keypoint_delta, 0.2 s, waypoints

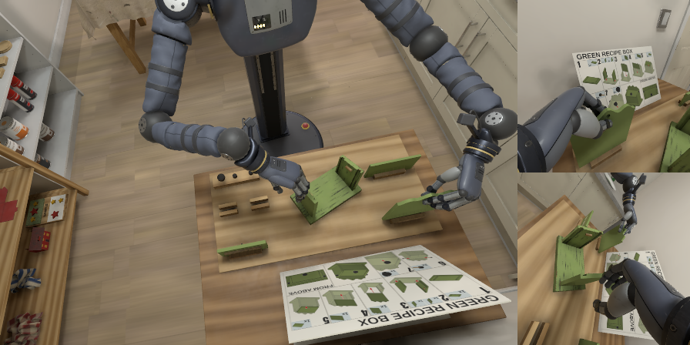R -3 706 272, 6 96 -26, 100 -7 -5, 33, tips 15 23 124, 21 71 125, 4 70 126, -13 71 121, -27 72 109. L 346 710 234, -63 76 -16, -1 20 98, 1, tips 17 -38 124, 21 -55 127, 6 -52 124, -13 -48 121, -27 -49 109. Camera 1685, -11 90 42, 99 12 0

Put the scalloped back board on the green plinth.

R468510463494503521489501497t500500500i500501501m500500500r500500500l500500500 L487463508501500492502502500t505457474i497531484m500510495r502506497l499500500
